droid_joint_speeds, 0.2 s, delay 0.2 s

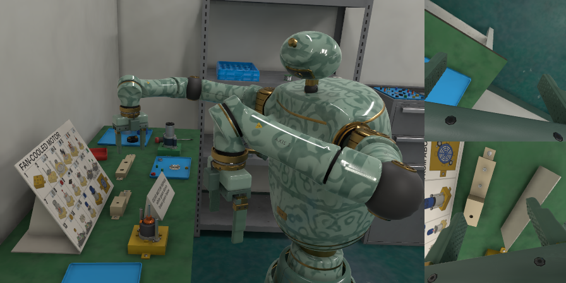R joints 105 54 -87 85 -129 118 69, 565 -358 193, 0 -1 -100, -98 -20 0, 72. L joints 117 58 -86 108 148 -129 98, 480 287 269, 0 0 -100, 0 100 0, 110. Torso joints 233. Base. Camera 756 899 672, -34 -88 -33, -94 35 5

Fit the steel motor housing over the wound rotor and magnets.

[0.01, -0.02, 0.00, 0.00, -0.01, 0.01, 0.01, 0.34, -0.02, 0.02, 0.01, -0.01, -0.01, 0.00, -0.03, 0.00, 0.000, 0.012, -0.125, -0.05]
